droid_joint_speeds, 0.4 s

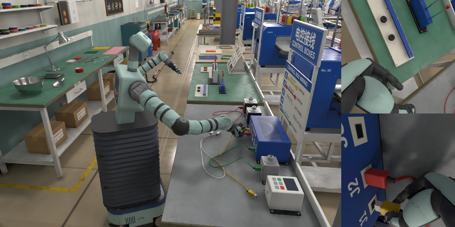R joints 40 65 -36 83 -112 34 -15, 659 -368 50, 93 37 -2, -3 1 -100, 3, tips 13 29 104, 13 51 105, 6 38 53. L joints 18 66 23 98 -114 100 -116, 498 399 225, 27 -93 -25, -51 -36 78, 16, tips 13 -19 104, 13 -60 105, 5 -37 62. Torso joints 198. Base. Camera -132 -1586 815, 24 87 -42, 96 -28 -3

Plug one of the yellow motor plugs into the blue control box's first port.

[0.01, -0.01, 0.00, -0.03, 0.03, 0.00, -0.04, 1.00, 0.000, 0.000, 0.000, 0.000, 0.000, 0.000, 0.000, 0.000, 0.000, 0.00, 0.00, 0.00, 0.00, 0.00, 0.00, 0.00, 0.80, 0.000, 0.000, 0.000, 0.000, 0.000, 0.000, 0.000, 0.000, 0.000, 0.000, 0.000, 0.000, 0.000]
